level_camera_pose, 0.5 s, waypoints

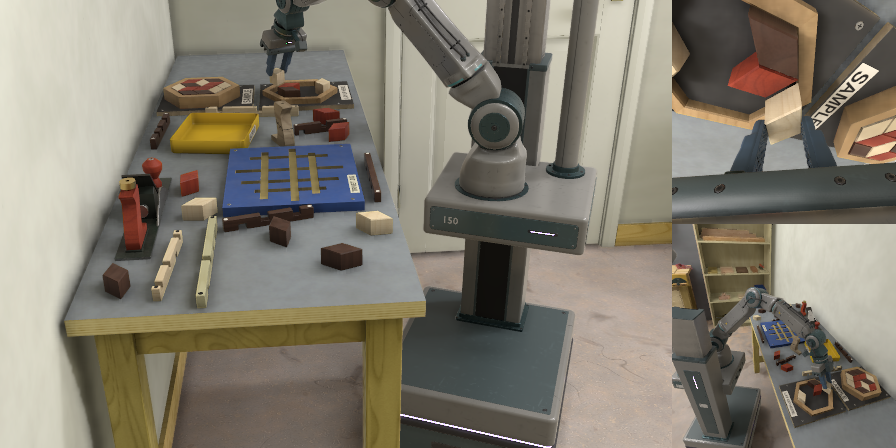R -168 564 2058, -25 89 37, -82 0 -57, 34. Base. Camera 648, -1 45 89, 100 2 0
R458641764475589537418500443034 B500500500

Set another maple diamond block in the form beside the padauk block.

R458647764475589537418500443030
